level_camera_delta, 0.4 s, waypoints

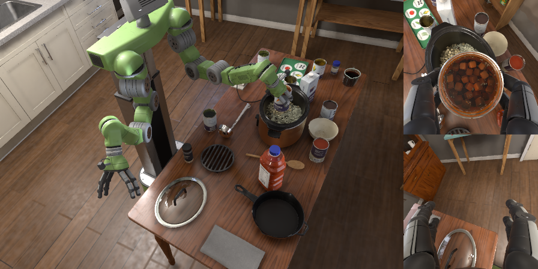R -397 993 587, 4 70 -72, -95 24 18, 126, tips 18 -74 147, 18 74 147, -18 74 147, -18 -74 147. L 306 1006 1081, 43 86 26, 51 0 -86, 57, tips 18 36 146, 18 -37 147, -18 -39 146, -18 39 146. Base. Camera 1296, -6 75 66, 100 8 0

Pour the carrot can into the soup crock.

R499500501500500500500t500500500i500500500m500500500r500500500 L499498501500499500485t500482496i500525494m500525494r500474494
